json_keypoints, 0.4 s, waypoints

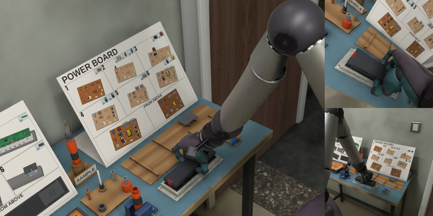R 477 238 24, -1 2 -100, 93 37 0, 27, tips 16 18 107, 16 77 107, 6 45 63, -10 42 56, -22 42 51. Camera -313 596 903, 75 -28 -60, -41 -91 -9
{"arm": {"points": [478.2, 235.2, 144.2, 454.9, 229.3, 24.3, 498.7, 246.5, 24.2], "thumb": [16.3, 18.5, 106.6], "index": [16.2, 76.6, 107.2], "middle": [6.4, 44.6, 63.0], "ring": [-9.9, 42.0, 55.9], "little": [-22.1, 41.8, 50.7]}}

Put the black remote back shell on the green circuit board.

{"arm": {"points": [477.6, 234.7, 139.9, 461.6, 232.1, 20.0, 491.0, 243.7, 19.9], "thumb": [17.0, 25.1, 104.7], "index": [17.1, 69.8, 105.4], "middle": [6.4, 44.6, 62.9], "ring": [-10.0, 41.8, 56.4], "little": [-21.7, 41.5, 51.2]}}
